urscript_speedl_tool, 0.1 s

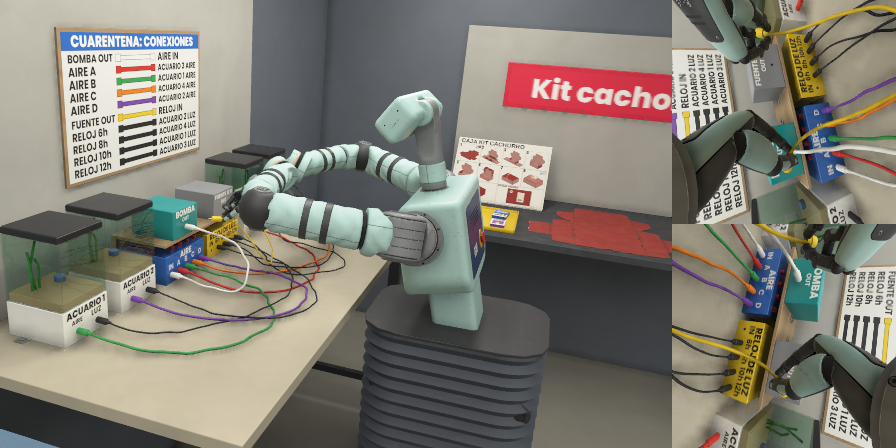R -216 511 1761, -26 72 64, -93 0 -37, 0, tips 13 31 104, 13 48 105, 6 37 56. L -265 504 1581, -60 72 -34, 50 0 -87, 0, tips 12 -32 104, 14 -47 105, 5 -37 54. Base. Camera 1501, 2 30 95, 100 -7 0

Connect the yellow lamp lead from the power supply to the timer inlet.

speedl(in_tool([0.000, 0.011, 0.024, -0.45, 0.04, -0.48]), a=5) # right
rq_move(255) # right
set_thumb([0.000, 0.013, -0.001]) # right
set_index([0.000, -0.015, -0.001]) # right
set_middle([0.000, 0.000, 0.000]) # right
speedl(in_tool([0.105, -0.116, -0.046, 0.45, 0.03, 0.52]), a=5) # left
rq_move(255) # left
set_thumb([0.000, 0.000, 0.000]) # left
set_index([0.000, 0.000, 0.000]) # left
set_middle([0.000, 0.000, 0.000]) # left
set_base([0.000, 0.000, 0.00])
